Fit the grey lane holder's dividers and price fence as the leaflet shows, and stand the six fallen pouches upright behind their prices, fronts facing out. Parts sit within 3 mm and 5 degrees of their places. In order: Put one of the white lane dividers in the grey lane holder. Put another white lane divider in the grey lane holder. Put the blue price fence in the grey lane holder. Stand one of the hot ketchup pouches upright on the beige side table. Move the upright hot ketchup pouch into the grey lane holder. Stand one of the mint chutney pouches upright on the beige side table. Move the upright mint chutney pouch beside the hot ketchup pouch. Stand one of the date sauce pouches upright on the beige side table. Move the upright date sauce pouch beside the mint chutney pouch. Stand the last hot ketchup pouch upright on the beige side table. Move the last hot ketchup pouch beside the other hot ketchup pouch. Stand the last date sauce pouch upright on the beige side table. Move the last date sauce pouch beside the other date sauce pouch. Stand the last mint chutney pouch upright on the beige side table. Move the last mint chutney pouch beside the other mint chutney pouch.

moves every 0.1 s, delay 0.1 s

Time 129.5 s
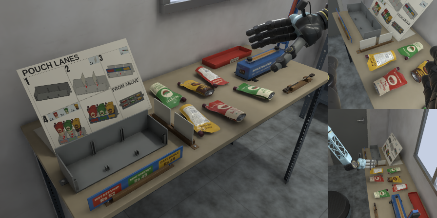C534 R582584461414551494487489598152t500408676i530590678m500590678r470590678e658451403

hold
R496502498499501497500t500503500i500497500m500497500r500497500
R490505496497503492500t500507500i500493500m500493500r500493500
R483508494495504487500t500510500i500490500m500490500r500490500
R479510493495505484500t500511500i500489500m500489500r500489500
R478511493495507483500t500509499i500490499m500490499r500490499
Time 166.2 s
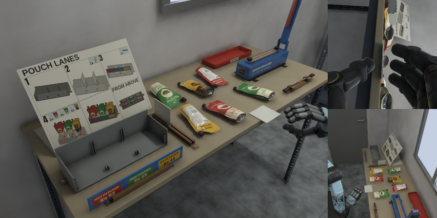C534 R623659464401500511500400500026t500474676i530524678m500524678r470524678e685542457

hold
R493500501
R485500501
R481500502
R481500502t500501500i500499500m500497499r500499500
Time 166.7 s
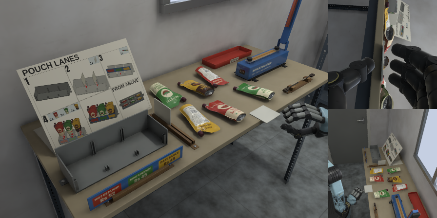C534 R619659465401500511500400500026t500474676i530524678m500524678r470524678e683542457

R484500504t500504500i500496500m500496499r500496500
R487500506t500504499i500498500r500498500
R490500508t500500501m500499500r500500501
R492500509t500502500i500498500m500499500r500498500
R493499509t500506498i500497499m500497499r500497499
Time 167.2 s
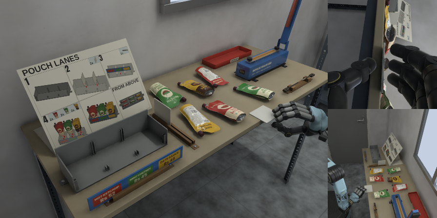C534 R612659468401500511500400500021t500476676i530521678m500520678r470522678e679542459

R493499508t500501500i500499500m500499500r500498500
R496500505t500502500i500499500m500499500r500498500
R499500502t500506498i500497499m500497499r500496499
Rt500500501i500500501m500501500r500499500
Ri500500501m500500501
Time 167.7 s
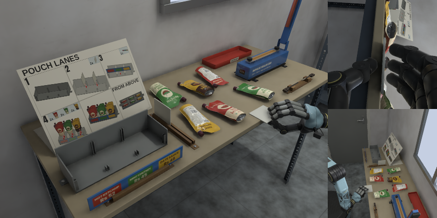C534 R610659471401500511500400500013t500481674i530518677m500518677r470518677e677542459

Rt500501502i500497501m500498501r500497501
Rt500503501i500495500
Rt500505500i500494500m500495500r500495500
Rt500506500i500494500m500495500r500495500
Rt500505500i500494500m500495500r500495500
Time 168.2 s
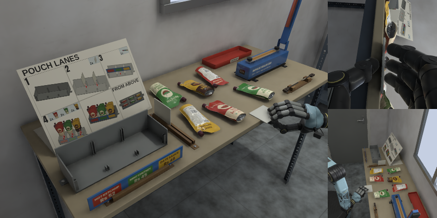C534 R610659471401501511499400500010t500483676i530515678m500516678r470515678e677542459

Rt500505500i500494500m500495500r500495500
Rt500505500i500495500m500495500r500500499
Rt500505498i500498499m500497499r500496499
Rt500512494i500495497m500494497r500492497
Rt500518490i500492495m500490495r500488495
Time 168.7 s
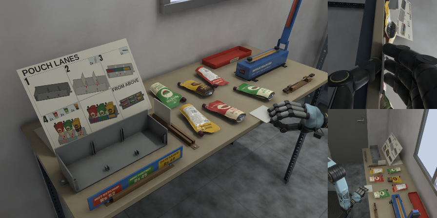C534 R610659471401500511500400500001t500488676i530507678m500512679r470512679e677542459

Rt500518490m500489495r500488495
Rt500519491i500491497m500488495r500487495
R500499500t500518491
R500493500i500491496m500488495
R500485500
R500480500
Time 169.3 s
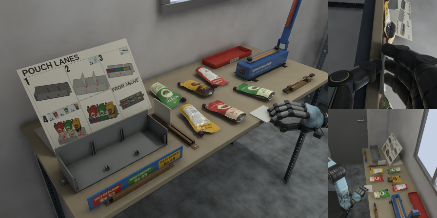C534 R610657471401500511500400500000t500490675i530506677m500511678r470510678e677539459

R500479499
R500480499
R500482500e501484496
R499489500e502490497
R500496500m500486495r500490496
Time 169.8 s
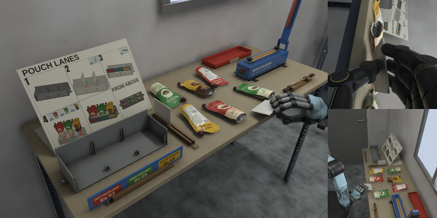C534 R610647471401501511499400500000t500491675i530506677m500512678r470509678e677529457

hold
hold
R500491500
R499482500
R496476498500500499500
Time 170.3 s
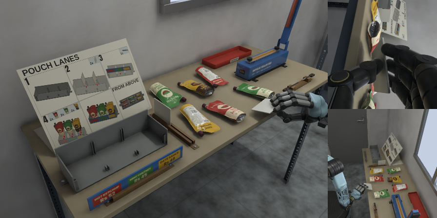C534 R610644471401501511499400500000t500491675i530506677m500512679r470509678e677526456

R490476497499501498500
R477479494496502495500
R465483491493503492500t500516492i500490495m500485493
R458485488492504490500
R458487487493504489500
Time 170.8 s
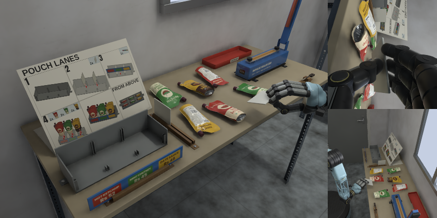C534 R599633468402511514490401508000t500491675i530506677m500512679r470509678e665507452

R458488487493504489500
R458489487493505489500
R457489487494505490500
R457488486494505490500
R458489485495505491500
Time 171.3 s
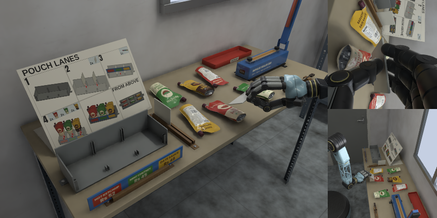C534 R576628461407531519473406521000t500491675i530506677m500512679r470509678e645488444

R458490484496505491500
R458491485496506492500
R457491484497507493500
R458491483497507493500
R458492483497507494500
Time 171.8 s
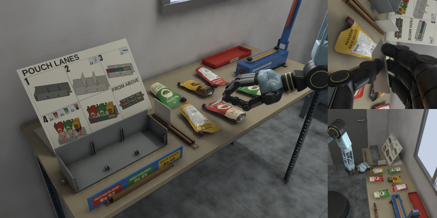C534 R554624453415546526462413532000t500491675i530506677m500512679r470509678e625475432

R458493482498508495500
R458493482498509496500
R458493481498509497500
R459494480498510498500
R459495480498511499500
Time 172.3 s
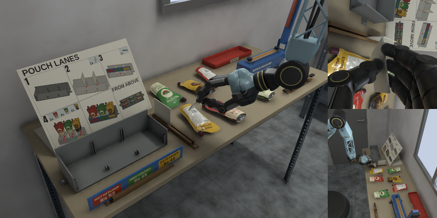C534 R532620444424554536461418542000t500491675i530506677m500512679r470509678e605468418

R458496480497512499500
R458496479497513501500
R459496479497514502500
R459498479497515503500t500515493i500490495m500485493r500491496
R459498478496516504500
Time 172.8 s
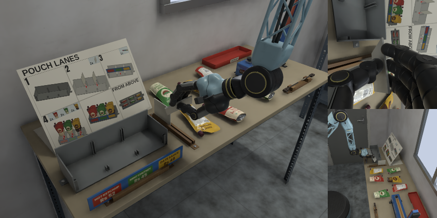C534 R510618433433556549473421555000t500491675i530506677m500512679r470509678e585468404

R459499477496517505500
R459499477495518507500e466511478
R460499477495519508500e468514481
R462500478494520508500e469515482
R464500478493520509500
